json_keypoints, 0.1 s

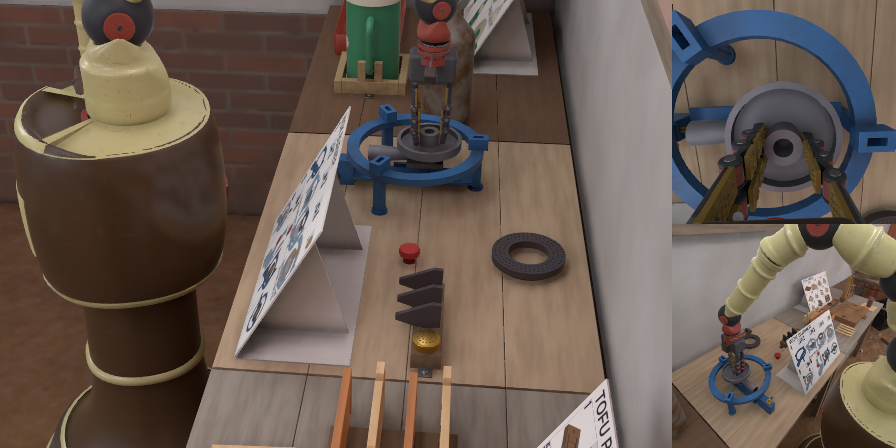R 627 -4 126, 0 1 -100, 94 -33 -1, 38. Base. Camera 35 -1793 1130, 18 82 -55, 97 -22 -1
{"arm": {"points": [627.6, -5.2, 245.8, 599.8, 5.2, 126.0, 654.7, -13.9, 125.7]}, "base": [0.0, 0.0, 0.000]}

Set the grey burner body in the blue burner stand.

{"arm": {"points": [629.0, -7.3, 243.6, 603.6, 2.3, 124.2, 649.9, -13.8, 123.1]}}
